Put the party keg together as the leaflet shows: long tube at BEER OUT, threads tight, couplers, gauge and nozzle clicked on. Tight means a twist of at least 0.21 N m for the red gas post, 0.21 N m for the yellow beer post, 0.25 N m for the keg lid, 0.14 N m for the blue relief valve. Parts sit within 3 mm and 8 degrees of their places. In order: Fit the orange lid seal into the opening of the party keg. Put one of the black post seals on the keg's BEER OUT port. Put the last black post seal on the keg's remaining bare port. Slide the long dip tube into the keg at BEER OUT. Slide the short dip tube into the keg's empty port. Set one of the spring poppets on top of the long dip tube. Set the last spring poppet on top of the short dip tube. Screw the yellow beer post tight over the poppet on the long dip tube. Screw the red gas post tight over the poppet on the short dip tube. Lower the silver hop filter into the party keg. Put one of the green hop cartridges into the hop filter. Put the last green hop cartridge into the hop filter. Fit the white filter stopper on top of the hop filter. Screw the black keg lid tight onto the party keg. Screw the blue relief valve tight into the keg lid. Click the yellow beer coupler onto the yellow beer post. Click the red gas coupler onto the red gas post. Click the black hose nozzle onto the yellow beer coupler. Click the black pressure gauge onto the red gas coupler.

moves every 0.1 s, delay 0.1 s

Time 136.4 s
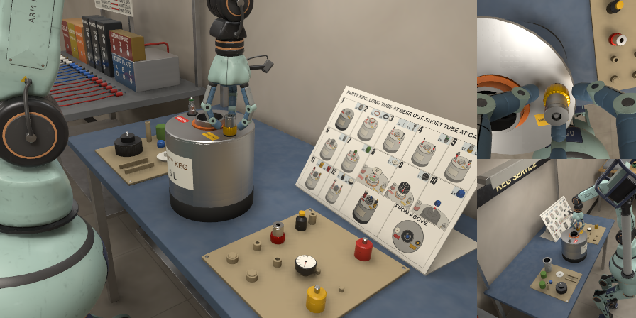C526 R495579465501600501489501401043t500470647i526514647m476516646e428474428

R502477498m498499501
R508483491
R516494482500496500500
R523505475500481500500
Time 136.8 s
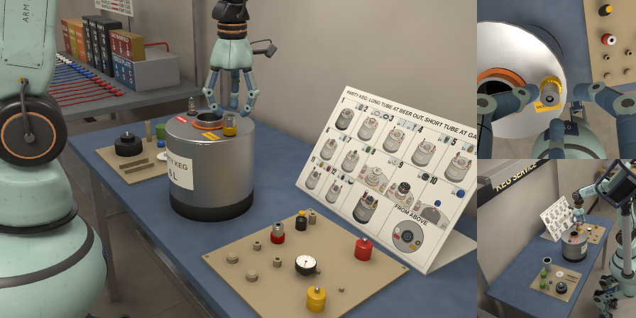C526 R498572462501600501490501401044t500470647i526514647m474515647e426474427

R525513471499464500500
R522516474500454499500
R518516480500450499500
R514516484499448499500
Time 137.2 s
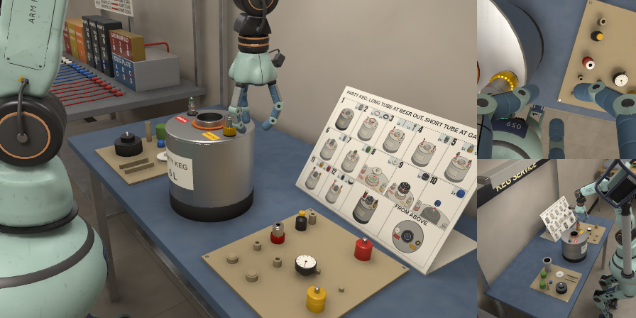C526 R508577451500600501544501410044t500470647i526515647m474515647e432475428

R513516485500446499500
R511515487500446499500
R510515489500447499500
R509516489500447499500
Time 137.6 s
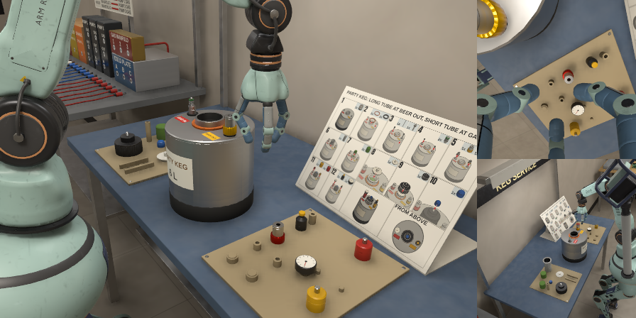C526 R513584445500600501595500470044t500470647i526515647m474515647e439478429

R508517490500447499500
R507517491500446499500
R508518491500446499500
R507518492499447499500
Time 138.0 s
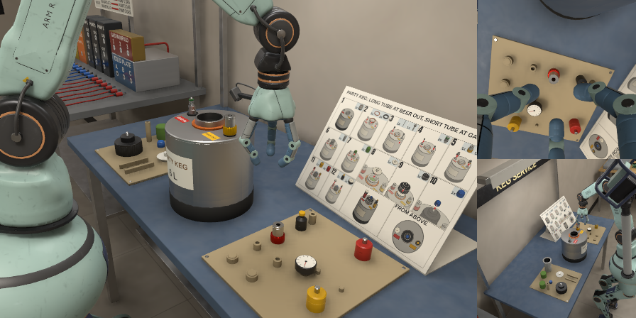C526 R517591441501600501588499547044t500470647i526514647m474515647e445480429

R507520493499446499500
R506521493500447500500
R505523493500448500500
R505526494500447499500
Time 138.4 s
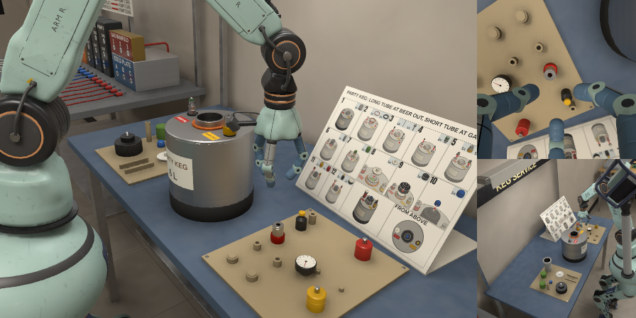C526 R520601437500600501527499596044t500470647i526514647m474515647e452483430

R505530494500448499500
R504535495500456499500
R503538496500467499500
R501532498500481500500
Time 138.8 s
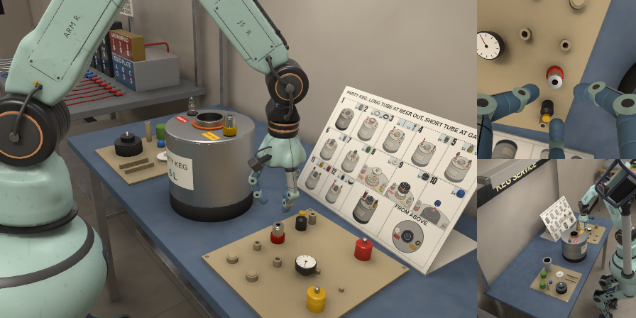C526 R522615435500600501457499590044t500470647i526514647m474515647e461488430

R500520500500494500500
R500510500
R499503500
hold
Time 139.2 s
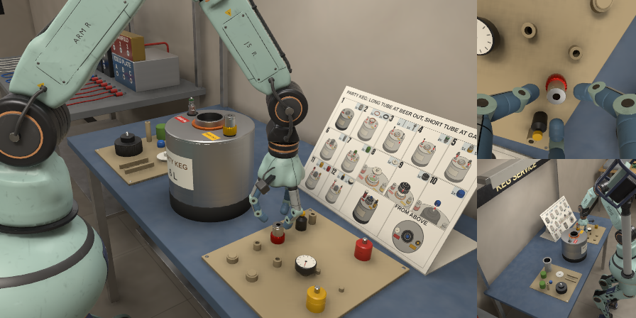C526 R522623435500600501448499585044t500470647i526514647m474515647e467493431

hold
R501507500
R501515501
R501521501
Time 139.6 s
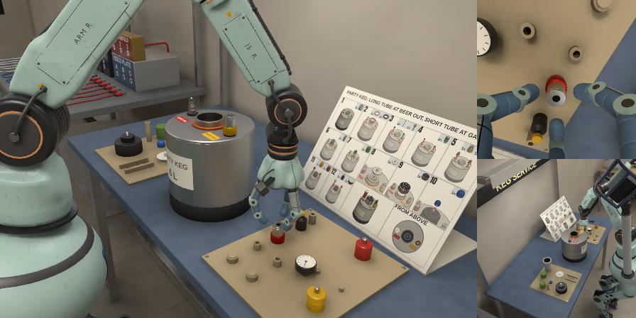C526 R522625435500600501448499585044t500470647i526514647m474515647e468494431

R500522500
R500518500
R500512500
R500507500
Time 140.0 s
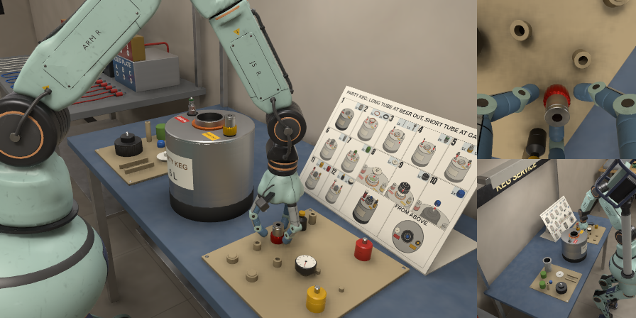C526 R523633435500600501448499585044t500470647i526514647m474515647e473499432

R500502500
hold
hold
Rt500511500i491495500m509495500
hold
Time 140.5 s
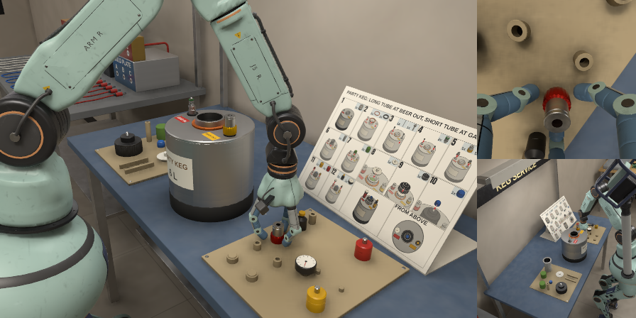C526 R523634435500600501448499585044t500470647i526514647m474515647e474500432

hold
hold
Rt500504499i495498499m505496499
Rt500505498i492497497m508495497
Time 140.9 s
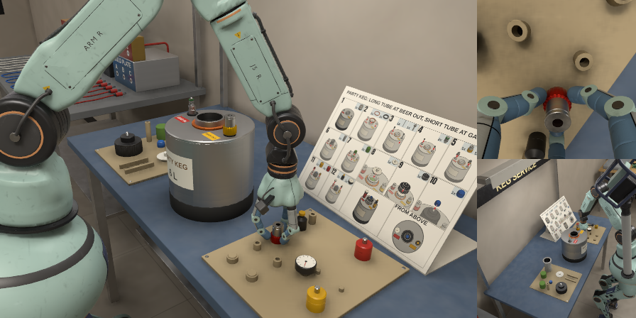C526 R523634435500600501448499585028t500479647i519511648m481511648e474500432

Rt500506497i490496496m510493496
Rt500507496i488495495m512492494
Rt500508496i487494494m513492493
Rt500509496i486493493m515492492
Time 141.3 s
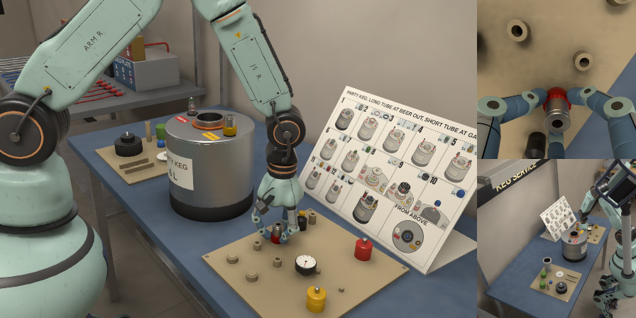C526 R523634435500600501448499585025t500480647i518511647m481510648e474500432

hold
hold
R500493500
R500484500
